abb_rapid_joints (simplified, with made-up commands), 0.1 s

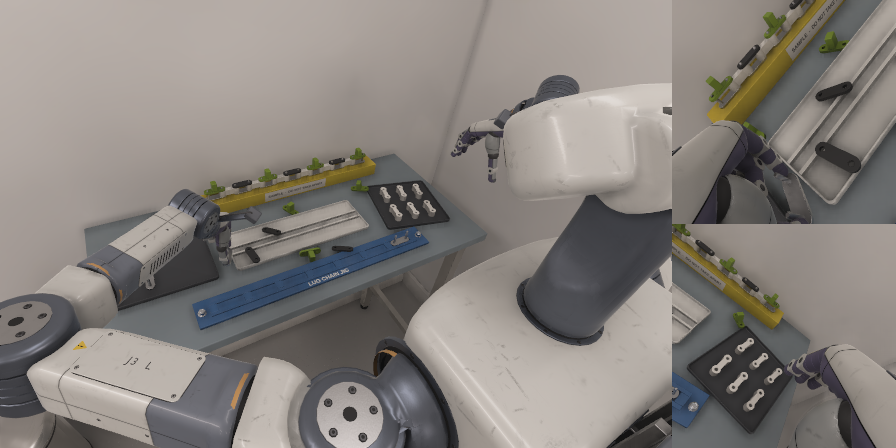R joints 44 77 -14 125 76 -92 38, 453 -360 255, 0 0 -100, 100 0 0, 96, tips 15 -12 123, 21 106 124, 4 106 125, -13 107 122, -28 104 102. L joints 89 51 -100 97 73 -47 32, 609 200 62, -6 -4 -100, -92 39 4, 25, tips 15 -19 125, 15 -74 125, 6 -44 68, -10 -41 60, -22 -40 54. Torso joints 680. Base. Camera -21 321 712, 62 -41 -67, -49 -87 8
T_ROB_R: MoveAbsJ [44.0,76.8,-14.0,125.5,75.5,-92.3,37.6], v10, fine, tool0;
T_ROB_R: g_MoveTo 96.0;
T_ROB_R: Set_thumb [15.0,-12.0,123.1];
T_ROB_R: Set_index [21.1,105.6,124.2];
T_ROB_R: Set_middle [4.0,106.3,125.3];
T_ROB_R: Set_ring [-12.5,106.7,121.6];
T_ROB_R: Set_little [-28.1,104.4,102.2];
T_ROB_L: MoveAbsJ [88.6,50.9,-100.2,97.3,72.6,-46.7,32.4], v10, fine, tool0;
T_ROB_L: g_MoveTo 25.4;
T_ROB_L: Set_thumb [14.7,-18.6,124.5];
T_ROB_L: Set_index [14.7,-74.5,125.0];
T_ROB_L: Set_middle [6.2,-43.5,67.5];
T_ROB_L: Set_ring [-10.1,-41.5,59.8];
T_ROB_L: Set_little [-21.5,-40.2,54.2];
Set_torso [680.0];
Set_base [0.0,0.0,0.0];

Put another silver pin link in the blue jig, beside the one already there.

T_ROB_R: MoveAbsJ [44.3,76.9,-14.3,125.4,75.6,-92.2,37.6], v20, fine, tool0;
T_ROB_L: MoveAbsJ [87.8,46.1,-99.1,96.8,80.3,-45.6,22.2], v400, fine, tool0;
T_ROB_L: g_MoveTo 10.8;
T_ROB_L: Set_thumb [14.9,-24.3,123.6];
T_ROB_L: Set_index [15.2,-69.3,124.4];
T_ROB_L: Set_middle [6.2,-43.5,67.4];
T_ROB_L: Set_ring [-10.5,-41.8,59.5];
T_ROB_L: Set_little [-20.9,-40.1,54.7];
Set_base [0.0,0.1,0.0];
